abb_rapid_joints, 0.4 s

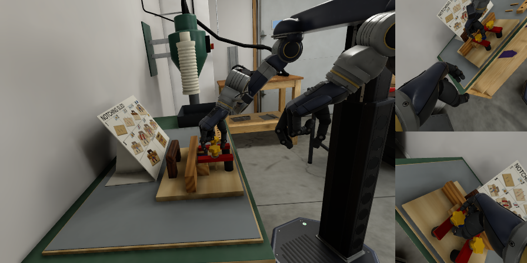R joints 22 47 -66 98 16 -91 50, 523 -59 122, -1 -1 -100, 100 0 -1, 31, tips 15 15 125, 16 78 126, 7 43 70, -9 41 61, -22 41 56. L joints 63 49 -54 117 66 -98 -10, 423 220 216, 0 0 -100, -77 64 0, 38, tips 15 -20 124, 24 -73 125, 7 -73 125, -10 -40 66, -21 -39 60. Torso joints 632. Base. Camera 775 545 417, -30 -90 -33, -93 35 -11
T_ROB_R: MoveAbsJ [21.9,46.9,-65.6,97.6,16.1,-90.7,49.9], vmax, fine, tool0;
T_ROB_R: g_MoveTo 31.0;
T_ROB_R: Set_thumb [15.3,14.8,124.5];
T_ROB_R: Set_index [15.6,78.3,125.5];
T_ROB_R: Set_middle [6.5,43.4,70.0];
T_ROB_R: Set_ring [-9.4,40.8,61.3];
T_ROB_R: Set_little [-21.7,40.5,55.9];
T_ROB_L: MoveAbsJ [63.1,49.0,-53.7,117.1,65.9,-97.6,-9.8], vmax, fine, tool0;
T_ROB_L: g_MoveTo 38.1;
T_ROB_L: Set_thumb [15.0,-20.0,124.1];
T_ROB_L: Set_index [24.0,-73.2,125.4];
T_ROB_L: Set_middle [6.7,-73.1,125.4];
T_ROB_L: Set_ring [-9.9,-40.0,66.0];
T_ROB_L: Set_little [-21.4,-39.4,59.7];
Set_torso [632.4];
Set_base [0.0,0.0,0.0];

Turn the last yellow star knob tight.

T_ROB_R: MoveAbsJ [33.7,52.0,-66.6,90.8,55.3,-72.3,-8.8], vmax, fine, tool0;
T_ROB_R: g_MoveTo 31.2;
T_ROB_R: Set_thumb [15.5,14.1,124.5];
T_ROB_R: Set_index [15.6,78.6,125.5];
T_ROB_R: Set_middle [6.5,43.4,74.0];
T_ROB_R: Set_ring [-9.4,40.3,63.6];
T_ROB_R: Set_little [-21.2,39.4,59.3];
T_ROB_L: MoveAbsJ [63.1,49.0,-53.7,117.0,65.9,-97.6,-9.9], vmax, fine, tool0;
T_ROB_L: g_MoveTo 38.7;
T_ROB_L: Set_thumb [15.1,-20.1,124.1];
T_ROB_L: Set_index [23.9,-73.2,125.3];
T_ROB_L: Set_ring [-9.9,-40.3,65.8];
T_ROB_L: Set_little [-20.8,-39.2,59.0];
Set_base [0.0,0.1,0.0];
